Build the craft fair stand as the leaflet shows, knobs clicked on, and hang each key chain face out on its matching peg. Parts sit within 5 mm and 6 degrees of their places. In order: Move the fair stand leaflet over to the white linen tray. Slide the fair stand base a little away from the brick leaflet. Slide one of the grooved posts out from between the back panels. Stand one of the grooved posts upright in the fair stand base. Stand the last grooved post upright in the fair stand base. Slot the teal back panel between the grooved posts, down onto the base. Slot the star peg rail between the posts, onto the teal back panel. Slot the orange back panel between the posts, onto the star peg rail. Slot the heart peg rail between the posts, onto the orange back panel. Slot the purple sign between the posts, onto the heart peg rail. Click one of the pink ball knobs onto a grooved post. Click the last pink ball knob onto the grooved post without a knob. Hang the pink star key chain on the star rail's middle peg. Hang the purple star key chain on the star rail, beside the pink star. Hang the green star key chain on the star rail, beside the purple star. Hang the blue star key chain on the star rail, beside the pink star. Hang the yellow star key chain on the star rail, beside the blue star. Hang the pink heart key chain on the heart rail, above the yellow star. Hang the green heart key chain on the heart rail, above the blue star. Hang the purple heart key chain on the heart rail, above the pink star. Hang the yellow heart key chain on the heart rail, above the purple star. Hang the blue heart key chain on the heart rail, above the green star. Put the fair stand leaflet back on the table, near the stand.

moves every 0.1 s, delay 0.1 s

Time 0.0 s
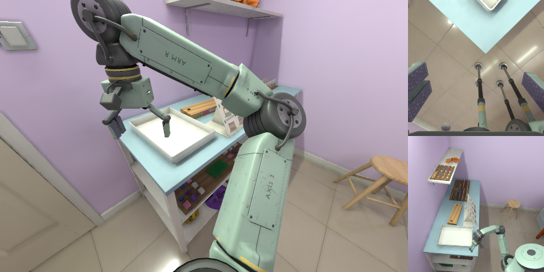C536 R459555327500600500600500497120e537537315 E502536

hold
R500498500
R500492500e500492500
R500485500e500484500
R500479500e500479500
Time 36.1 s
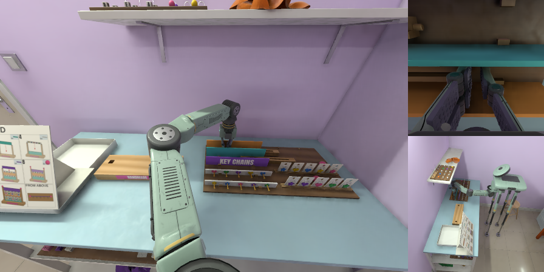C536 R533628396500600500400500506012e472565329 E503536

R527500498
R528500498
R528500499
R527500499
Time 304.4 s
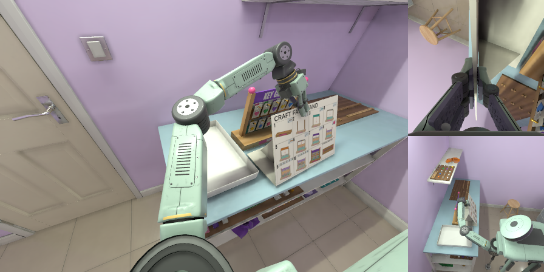C541 R601573371563576483463549579003e492556332 E479542

R500505500
hold
hold
hold
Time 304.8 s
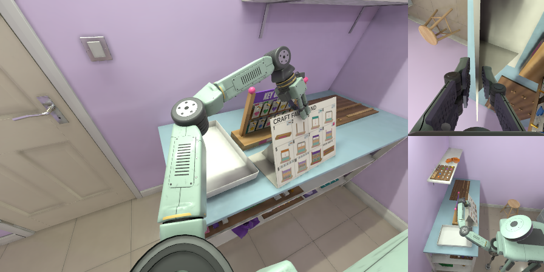C541 R601575370563576483463549579021e491557332 E479542

hold
hold
hold
R490489503
R480476506500500500540
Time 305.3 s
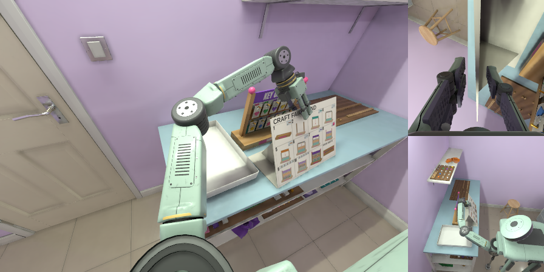C541 R601575370563576483463549579030e491556332 E479542

R471466508500500500540
R469463508500500500540
R474468507500500500540
R482479504500500500540
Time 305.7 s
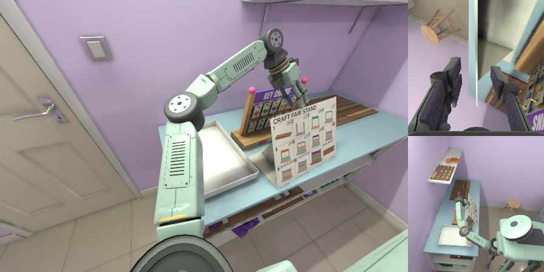C541 R590562374563575483463549579046e487551331 E479542

R492491502500500500540
R498498501500500500540
R500500500500500501538
hold
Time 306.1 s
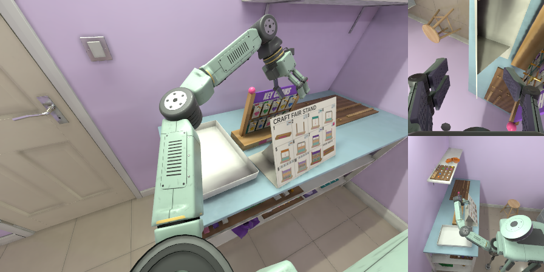C541 R585557375564575483463549579081e486549330 E479542

R500500500500500500500
hold
hold
hold
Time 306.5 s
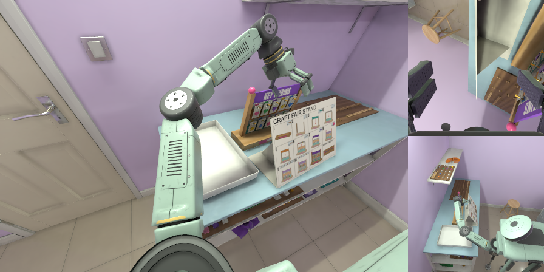C541 R585557375563576483463549579110e486548329 E479542

hold
hold
hold
hold
